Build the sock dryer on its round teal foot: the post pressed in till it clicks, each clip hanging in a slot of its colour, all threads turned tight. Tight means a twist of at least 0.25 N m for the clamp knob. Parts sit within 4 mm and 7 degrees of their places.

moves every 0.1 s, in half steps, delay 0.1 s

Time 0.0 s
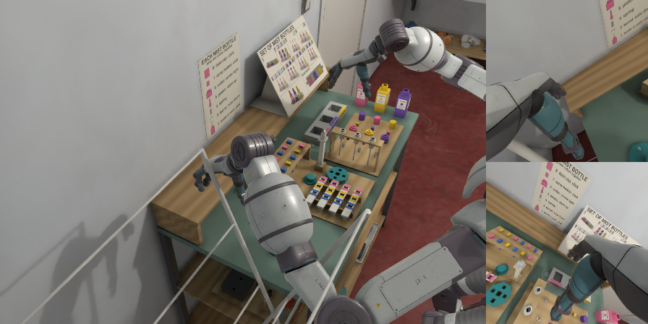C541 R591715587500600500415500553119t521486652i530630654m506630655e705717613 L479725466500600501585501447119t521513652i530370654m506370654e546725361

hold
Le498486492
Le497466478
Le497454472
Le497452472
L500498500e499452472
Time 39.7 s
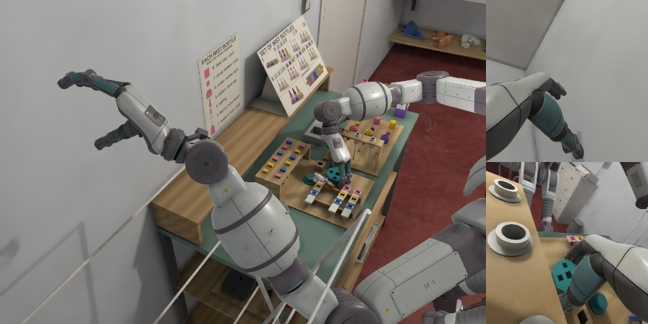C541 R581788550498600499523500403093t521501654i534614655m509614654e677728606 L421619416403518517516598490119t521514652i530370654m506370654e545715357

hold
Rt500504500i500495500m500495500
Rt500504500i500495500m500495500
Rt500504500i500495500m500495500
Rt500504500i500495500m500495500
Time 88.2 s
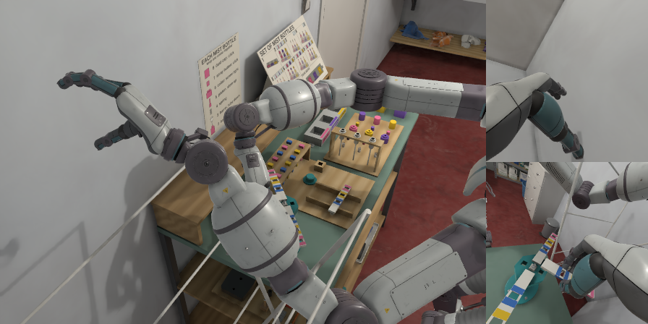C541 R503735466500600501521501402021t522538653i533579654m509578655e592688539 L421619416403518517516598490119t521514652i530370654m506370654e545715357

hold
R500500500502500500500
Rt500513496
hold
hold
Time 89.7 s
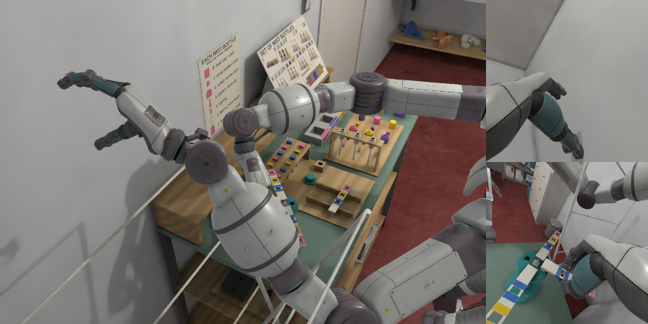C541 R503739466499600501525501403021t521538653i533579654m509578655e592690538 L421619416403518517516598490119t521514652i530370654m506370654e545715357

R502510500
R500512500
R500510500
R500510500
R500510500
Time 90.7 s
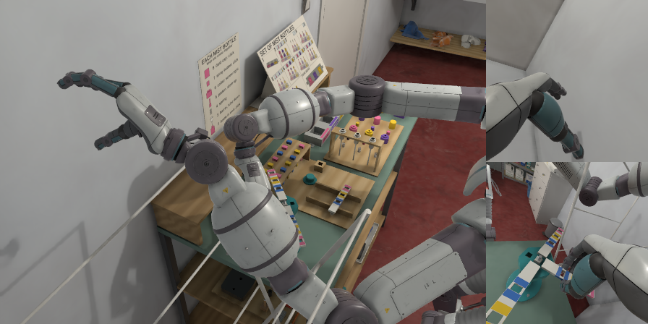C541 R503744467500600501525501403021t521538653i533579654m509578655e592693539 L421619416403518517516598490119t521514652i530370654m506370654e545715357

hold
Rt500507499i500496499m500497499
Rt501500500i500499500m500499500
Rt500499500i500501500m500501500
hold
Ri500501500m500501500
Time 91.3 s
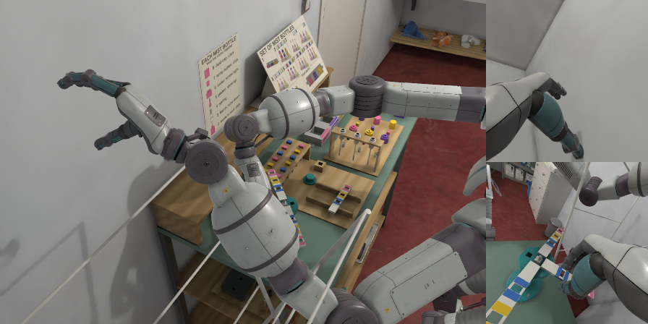C541 R503744467499600501525501403024t521535653i534580655m509579655e592693539 L421619416403518517516598490119t521514652i530370654m506370654e545715357

Rt500499500i500502500m500502500
Rt500497500i500504500m500504500
Rt500496500
Rt500498500
Rt500499500
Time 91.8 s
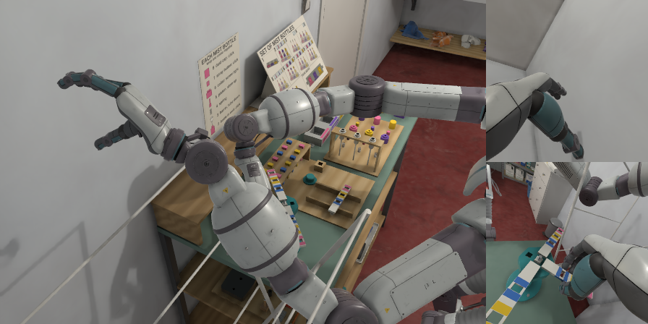C541 R503744467499600501525501403031t521532653i534584655m509584655e592693539 L421619416403518517516598490119t521514652i530370654m506370654e545715357

R500486498
R500464498e498474500
R514442509500492500500t500499500m500501500e501462510
R539430524500478500500e509450528
R566444539500470500500e521452555
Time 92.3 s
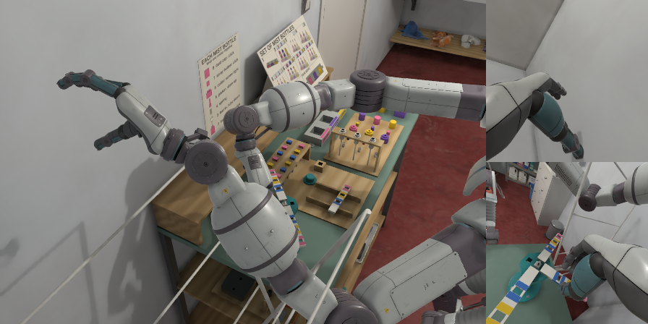C541 R506735468499600501529501404032t521532653i534584655m509584655e592689539 L421619416403518517516598490119t521514652i530370654m506370654e545715357

R589478555500470500500e536478582
R601512563498472498500e547508595
R601534563498476496500e549526591
R599546559500478496500e556532587
R595554557500480496500e556534579
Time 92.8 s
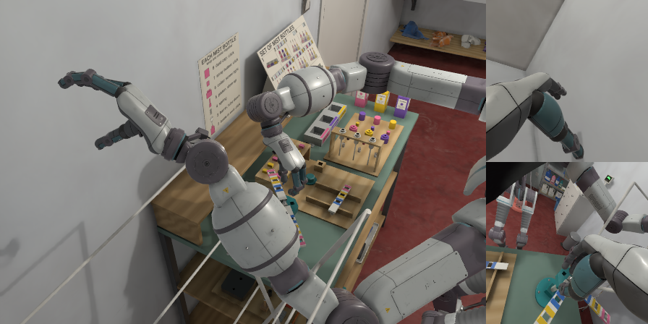C541 R530734482498600501552501415033t521531653i534584655m509585655e603685561 L421619416403518517516598490119t521514652i530370654m506370654e545715356

R593558555498482496500e556536573
R593564555498482496500e557538567
R591568555500480498500e557536561
R589570553500480498500e557536555
R586574550500480496500e558540549
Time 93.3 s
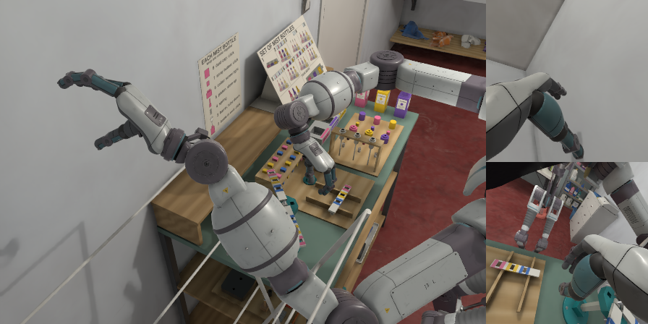C541 R552749496498600500565501424033t521531653i534584655m509585655e618694581 L421619416403518517516598490119t521514652i530370654m506370654e545715356

R582578548500480496500e556542543
R574576542500480498500e548538535
R560568535500480498500e537532524
R541554524500482498500e521524513
R523540513500486498500e510516505
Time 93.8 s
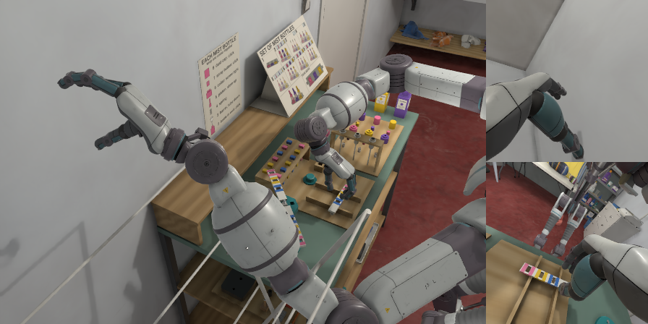C541 R573770508499600500579501439033t521531653i534584655m509585655e632703591 L421619416403518517516598490119t521514652i530370654m506370654e545715356

R514528507500488498500
R506516504
R504510500500496500500
hold
R500500500
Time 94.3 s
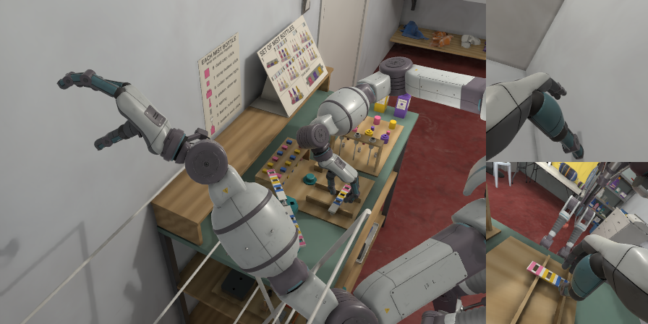C541 R576775510500600500584500445033t521531653i534584655m509585655e634707592 L421619416403518517516598490119t521514652i530370654m506370654e545715356

hold
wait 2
R501516510
R501532520
R501538518
R500532508
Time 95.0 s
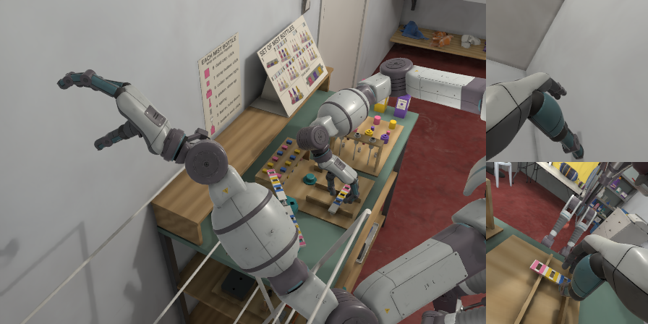C541 R576779512500600500584500445033t521531653i534584655m509585655e635708592 L421619416403518517516598490119t521514652i530370654m506370654e545715356

R502524502e498506498
R500514500
hold
hold
R500500500t500502500i500498500m500497500
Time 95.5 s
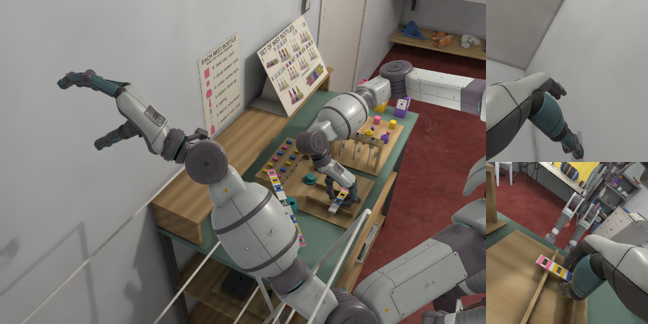C541 R576784513500600500584500445033t521531653i534584655m509585655e635710592 L421619416403518517516598490119t521514652i530370654m506370654e545715356

Rt500505500i500495500m500494500
Rt500505500i500495500
Rt500505500i500495500m500494500
Rt500499500i500495500m500494500
Rt501503499i500499499m500498499
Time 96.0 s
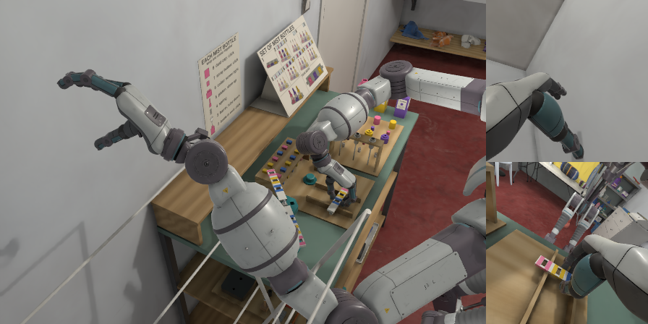C541 R576784513500600500584500445023t521535654i534579655m509578655e635710592 L421619416403518517516598490119t521514652i530370654m506370654e545715356

Rt501509498i499497499m500497498
Rt501516496i499496498m500496497
Ri499494498m500495497
Rt501514496i499493498m499493497
hold
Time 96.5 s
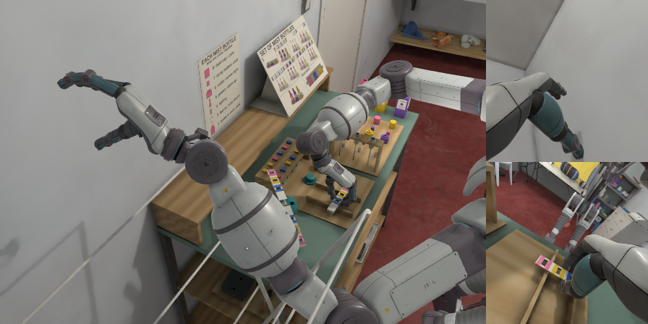C541 R576784513500600500584500445021t521537653i533578654m509578654e635710592 L421619416403518517516598490119t521514652i530370654m506370654e545715356

hold
R500476500
R500456500
R500464500
R500482496500502498500
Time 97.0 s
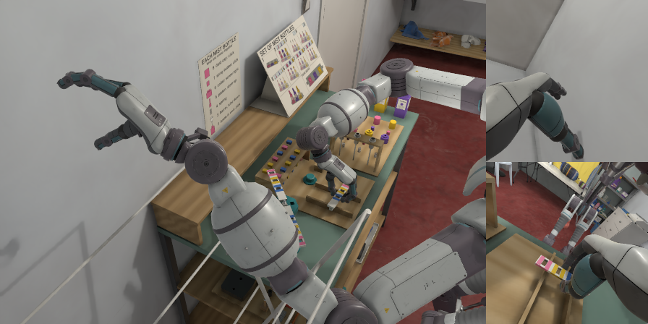C541 R576779513500600500584500445021t521537653i533579654m509578654e635708593 L421619416403518517516598490119t521514652i530370654m506370654e545715357

R485464477500518500500e492482498
R468436454500534500500e482470493
R459420436500536500500e471468484
R458420426500532500500e461470476
R454418424500528500500e455464470
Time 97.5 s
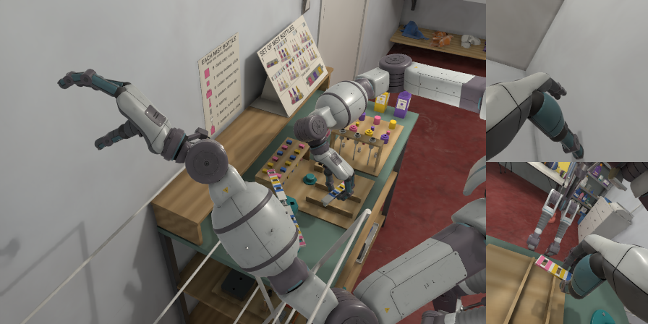C541 R570764502500600500570500428021t521537653i533579654m509578654e632703591 L421619416403518517516598490119t521514652i530370654m506370654e545715357

R452420421498524500500e456466466
R450420421498524502500e454464462
R450424421500524502500e454460460
R452428419500526502500e456460458
R452432419498528502500e458462456
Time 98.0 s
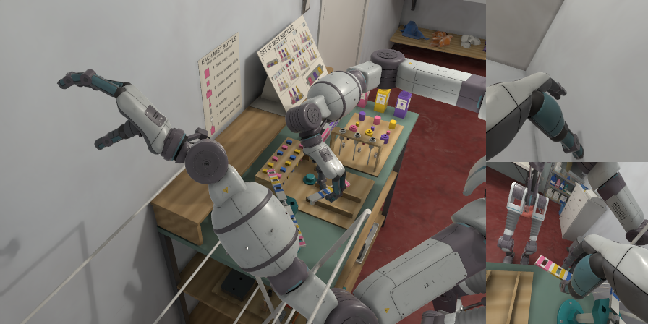C541 R557743481500600501551501414021t521537653i533579654m509578654e619693581 L421619416403518517516598490119t521514652i530370654m506370654e545715357

R456446428498528502500e466468462
R463464440498526502500e475476471
R474484459498524502500
R483498477498520502500
R493508490498514500500
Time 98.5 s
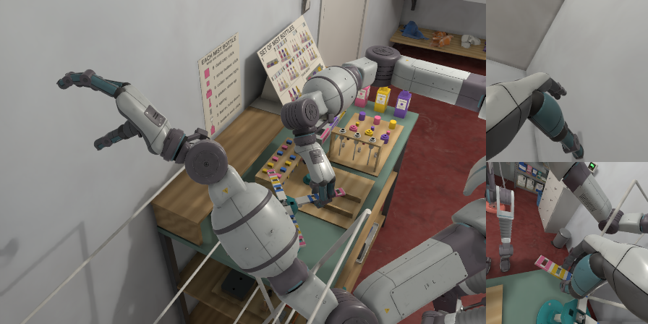C541 R547732465500600500529500404021t521537653i533579654m509578654e610684571 L421619416403518517516598490119t521514652i530370654m506370654e545715357

R496508496500510500500
hold
hold
R502500500498500502500
Rt500513497m500493498
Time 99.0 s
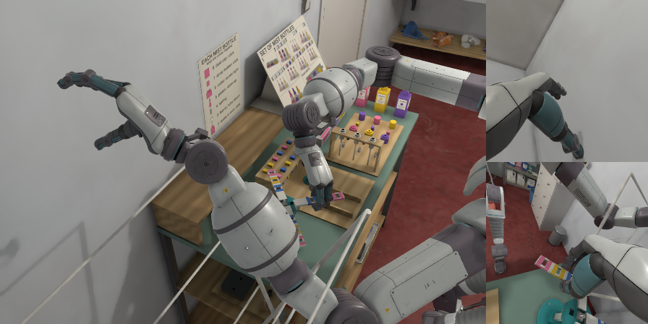C541 R546733464500600500523500403021t521537653i533579654m509578654e610685572 L421619416403518517516598490119t521514652i530370654m506370654e545715357

hold
hold
hold
R495504518
R494506538
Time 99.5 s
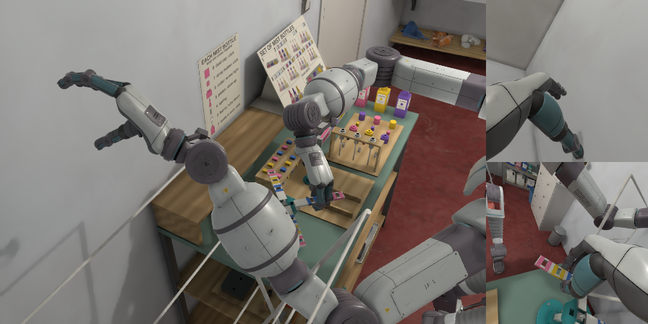C541 R546733464499600499523499403021t521537653i533578654m509578655e611685572 L421619416403518517516598490119t521514652i530370654m506370654e545715356

R493508550e517500521
R493508550
R494508538
R495510524
R497510510
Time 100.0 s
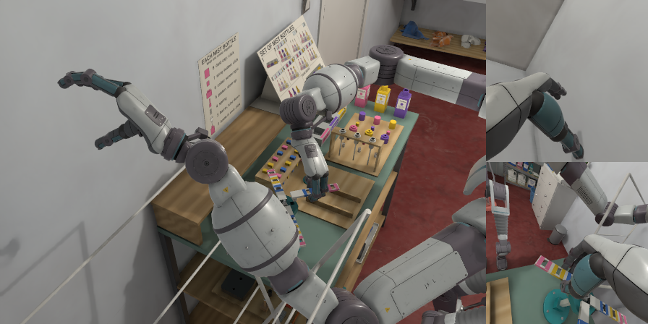C541 R545736476499600499523499403021t521537653i533578654m509578655e615687577 L421619416403518517516598490119t521514652i530370654m506370654e545715356

R500510502
R500506500502500500500
hold
hold
hold
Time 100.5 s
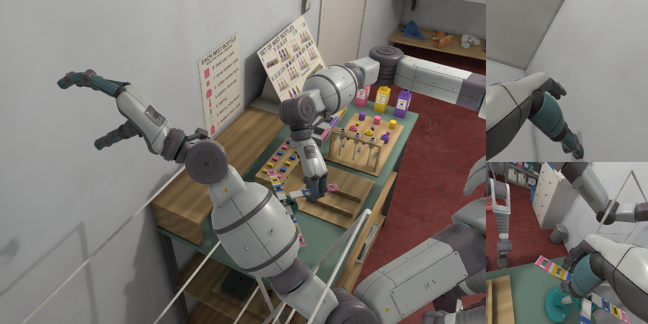C541 R544737476499600500523500403021t521537653i533578654m509578655e615687578 L421619416403518517516598490119t521514652i530370654m506370654e545715356

hold
R498504498
R496508498
R496510498
R496510498
R498510498
R500510500
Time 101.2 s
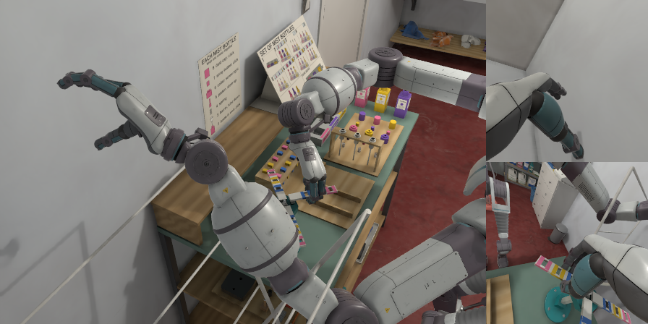C541 R543739476499600500523500403021t521537653i533578654m509578655e615689577 L421619416403518517516598490119t521514652i530370654m506370654e545715356

R500510500
R500510500
R500512500
R502512500
R502510500
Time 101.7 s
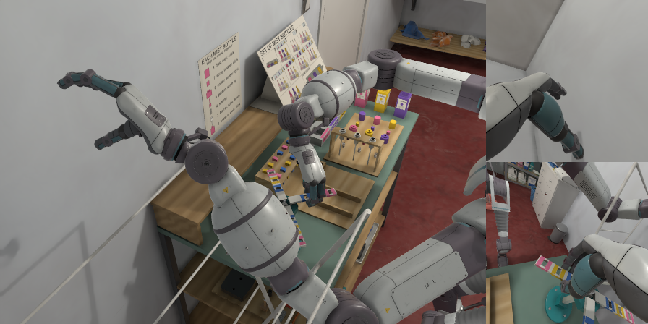C541 R543742476499600500523500403021t520537653i533578654m509578655e615691577 L421619416403518517516598490119t521514652i530370654m506370654e545715356

R500508500e498498500
hold
hold
hold
hold
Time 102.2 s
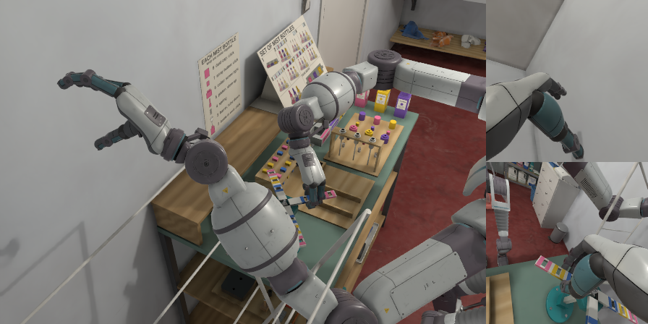C541 R543744476499600500523500403021t520537653i533578654m509578655e615691577 L421619416403518517516598490119t521514652i530370654m506370654e545715357

R500500506
R500500508t502510498i500495499m500495498
R500500506t501503499i500498499m500498499
Rt501500500i500501500m499500500
Rt501499500m499500500
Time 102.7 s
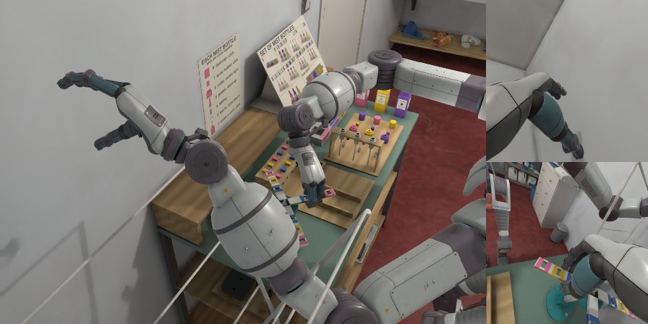C541 R543744477499600500523500403022t520536653i534578654m509579655e615691577 L421619416403518517516598490119t521514652i530370654m506370654e545715356

Ri500502500m500501500
Rt501499500
Rt500497500i500503500m501503500
Rt500496500i500503500m500504499
Rt500498500
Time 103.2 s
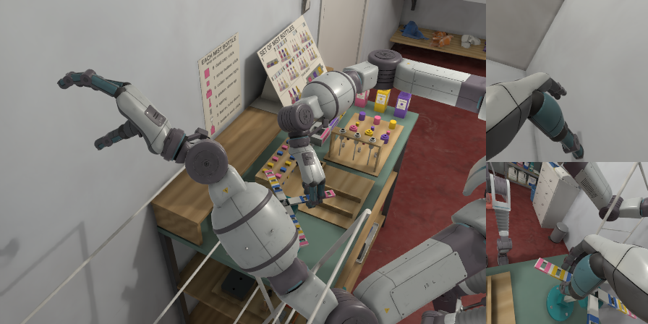C541 R543744477499600500523500403027t520534653i534581654m509581655e615691577 L421619416403518517516598490119t521514652i530370654m506370654e545715357

Ri500502500
R500498500t501500500
R500484500
R500470500
R500468500
R500476500
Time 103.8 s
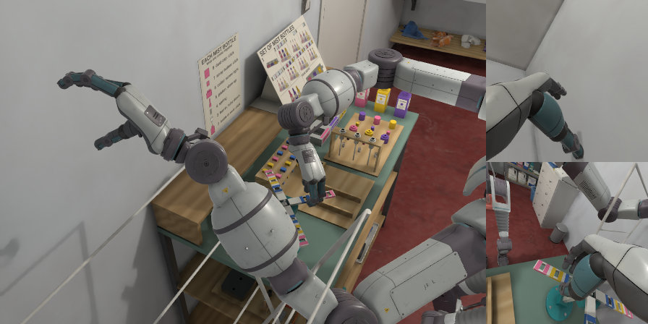C541 R543741477499600500523500403032t521532653i534584654m509584654e615690577 L421619416403518517516598490119t521514652i530370654m506370654e545715357

R500484500e498486498
R498490500
hold
hold
hold
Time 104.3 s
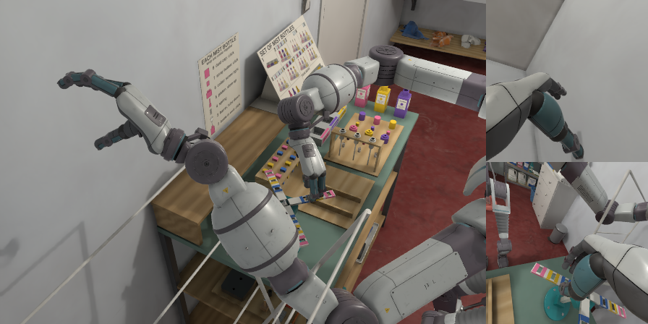C541 R543736477499600500523500403032t521532653i534584654m509584654e615687577 L421619416403518517516598490119t521514652i530370654m506370654e545715356

hold
Rt500499500i500503501m500499500
Rt500489502i498514503m499491495
Rt500473502i496530502m498474473
Rt500463500i492535499m499473454
Rt501467497i494529496m498486453
Ri495516496m501496470
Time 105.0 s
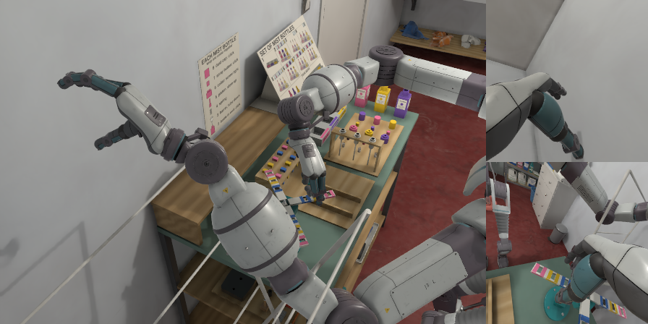C541 R543736477499600500523500403060t521506655i530614657m507558625e615687577 L421619416403518517516598490119t521514652i530370654m506370654e545715356

Ri495506498m502497490
Rm501499495
hold
R501492510500506500500t500507501i499497501m500501497
R503480528500520500500t500511501i499494502
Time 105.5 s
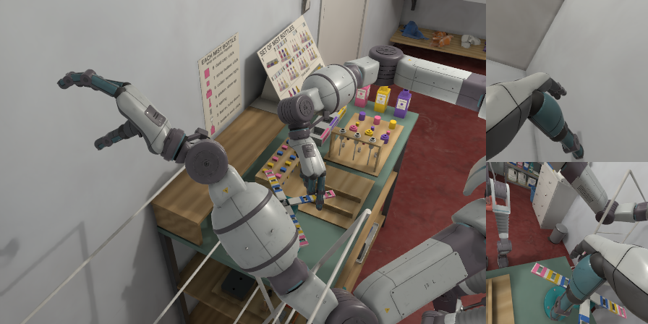C541 R543736477499600500523500403085t522487652i522629653m508554594e615687577 L421619416403518517516598490119t521514652i530370654m506370654e545715356

R505486558500530500500t499512501i499491502e549486551
R507512590500532500500t500511500i500490501e569498566
R508538609498530500500t500511500i500490500e577514568
R506556612498528498500t500511500i500490500e573526560
R504564610500526500500t500511500i500490500e573530554
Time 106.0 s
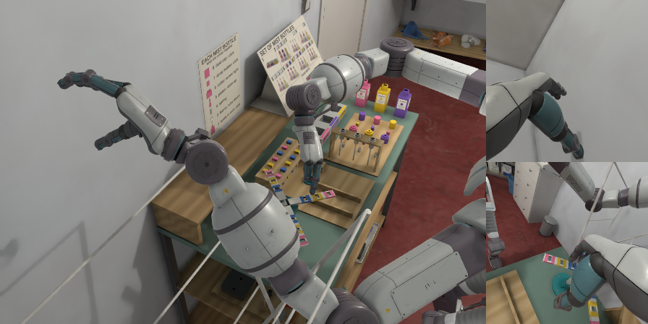C541 R545738495499600500499500400060t522504653i521615655m508554593e629686590 L421619416403518517516598490119t521514652i530370654m506370654e545715356

R507570606500524500500t500511500i500490500e572532548
R509570605500522500500t500510500i500491500e566530539
R507572604502522500500t500509500i500490500e562532533
R507574602502524500500t500507500i500490500e559530529
R507578600500524500500t500501500i500496500e559532527
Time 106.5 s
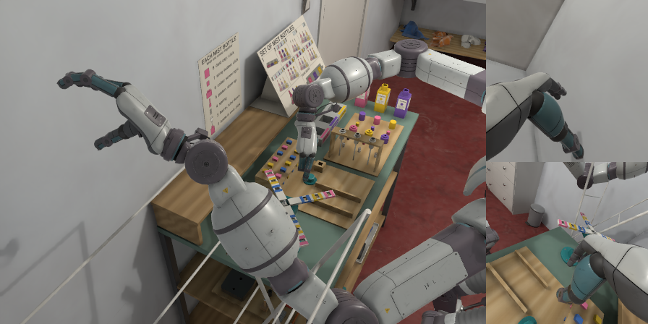C541 R546756524500600500476499403036t522521653i521599655m508554593e647695603 L421619416403518517516598490119t521514652i530370654m506370654e545715356

R505572592500524500500t500502500i500495500e555526523
R504564578502524500500t500501499i500495499
R503548556502522500500t500507499i501490499m500500497
R504536536502520500500t500499500i500499500m500500501
R501522522502516500500t500499500m500500501
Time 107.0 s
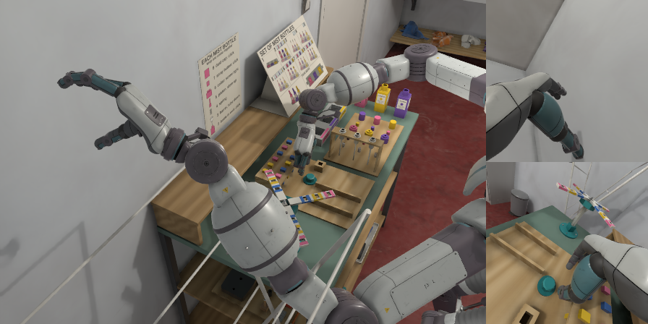C541 R548775547500600500455500410025t521526653i522589654m508554592e660702608 L421619416403518517516598490119t521514652i530370654m506370654e545715356

R501512510500510500500
R500506502500506500500
hold
R500500500
hold
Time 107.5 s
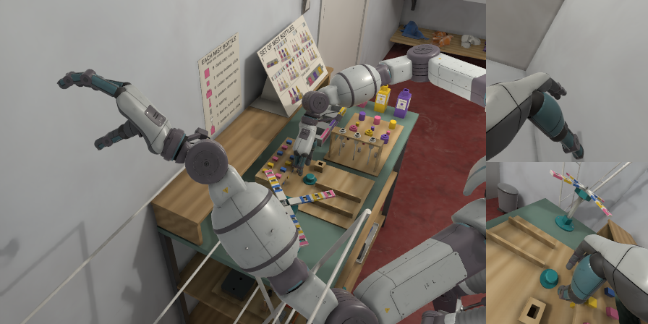C541 R548778550500600500447500415027t521525653i522591655m508554593e663703609 L421619416403518517516598490119t521514652i530370654m506370654e545715356

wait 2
R512508491
R527518483
R531524484
R525526489e516504505
R512526493
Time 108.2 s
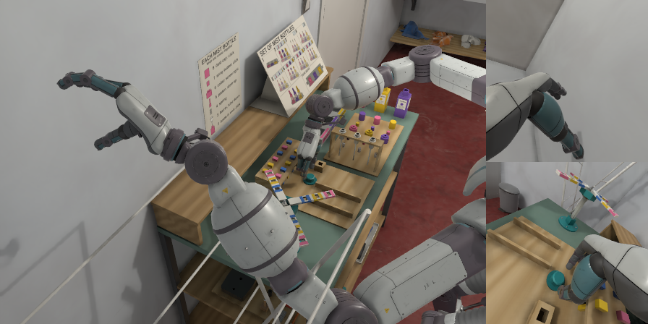C541 R552781547500600500448500415027t521525653i522591655m508554593e666704610 L421619416403518517516598490119t521514652i530370654m506370654e545715356

R504522496
R500516498
R500510500
R500504500
hold
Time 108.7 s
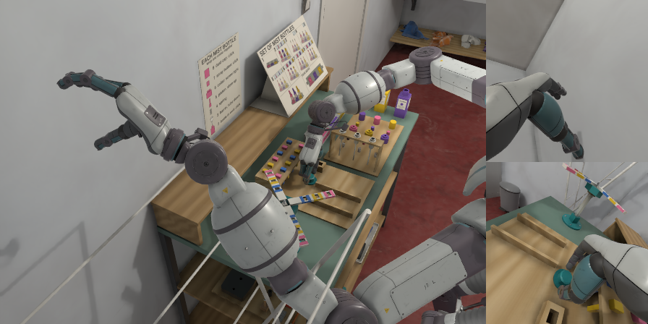C541 R554786546500600500448500415027t521525653i522591655m508554593e667706610 L421619416403518517516598490119t521514652i530370654m506370654e545715356

Rt500501501i500497500
Rt500504501i501494500
hold
Rt500505500i501494500
Rt500505500i500495500
